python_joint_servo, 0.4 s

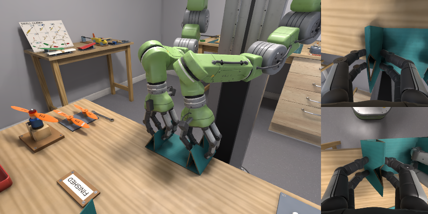R joints -10 -7 47 64 144 126 59, 495 -87 37, 2 14 -99, 2 99 14, 22, tips 19 -20 145, 18 18 144, -18 19 144, -18 -21 145. L joints -27 -1 48 50 120 129 -113, 486 54 29, 1 25 -97, -2 -97 -25, 29, tips 18 20 145, 18 -25 146, -18 -25 146, -18 19 145. Torso joints 789. Base. Camera 920 199 418, -72 -50 -48, -57 82 1
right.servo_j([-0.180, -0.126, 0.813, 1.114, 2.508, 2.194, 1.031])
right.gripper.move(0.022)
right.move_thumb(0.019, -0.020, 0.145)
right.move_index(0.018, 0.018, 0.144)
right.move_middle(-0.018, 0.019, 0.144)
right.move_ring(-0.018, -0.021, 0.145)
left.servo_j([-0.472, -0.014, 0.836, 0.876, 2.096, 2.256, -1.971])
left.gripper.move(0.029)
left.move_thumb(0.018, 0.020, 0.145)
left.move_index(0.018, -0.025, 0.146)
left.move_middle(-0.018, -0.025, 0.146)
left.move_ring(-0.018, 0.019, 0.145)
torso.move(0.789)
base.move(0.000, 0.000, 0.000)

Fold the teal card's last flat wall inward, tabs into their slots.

right.servo_j([-0.177, -0.120, 0.795, 1.106, 2.524, 2.178, 1.041])
right.gripper.move(0.007)
right.move_thumb(0.019, -0.010, 0.142)
right.move_index(0.018, 0.004, 0.140)
right.move_middle(-0.018, 0.002, 0.139)
right.move_ring(-0.018, -0.003, 0.139)
left.servo_j([-0.464, -0.023, 0.863, 0.837, 2.129, 2.221, -1.953])
left.gripper.move(0.008)
left.move_thumb(0.018, 0.015, 0.144)
left.move_index(0.018, -0.010, 0.142)
left.move_middle(-0.018, -0.010, 0.142)
left.move_ring(-0.018, 0.009, 0.142)
torso.move(0.788)
